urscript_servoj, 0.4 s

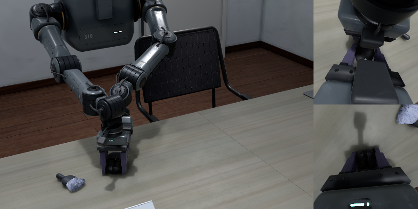R joints 64 1 -3 28 -21 -88 -127, 731 -230 767, 7 -5 -100, -51 -86 0, 53. L joints 74 -11 -86 45 -33 -28 93, 688 -205 795, 63 -39 -67, -52 -85 0, 56. Torso joints 271. Base. Camera 1921 -657 1557, -82 40 -41, 45 89 -2
servoj([1.1181, 0.0188, -0.0594, 0.4945, -0.3688, -1.5348, -2.2207]) # right
rq_move(111) # right
servoj([1.2853, -0.1901, -1.5066, 0.7935, -0.5707, -0.4863, 1.6281]) # left
rq_move(103) # left
set_torso([0.271])
set_base([0.000, 0.000, 0.0000])

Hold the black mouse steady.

servoj([1.1186, 0.0187, -0.0598, 0.4937, -0.3683, -1.5347, -2.2207]) # right
rq_move(119) # right
servoj([1.2779, -0.1883, -1.5116, 0.7901, -0.5606, -0.4828, 1.6218]) # left
rq_move(68) # left
